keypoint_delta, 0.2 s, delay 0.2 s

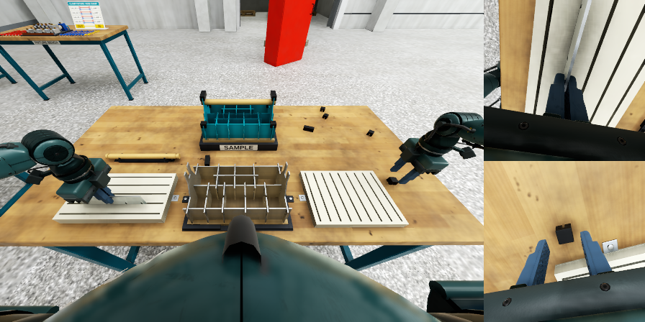R 546 462 352, 0 100 0, -7 0 -100, 42. L -398 446 251, 0 100 0, 0 0 100, 3. Base. Head 0 48. Camera 509, 0 74 67, 100 0 0

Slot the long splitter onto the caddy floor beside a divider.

R500500500 L500484500500500496500500505 B500500500
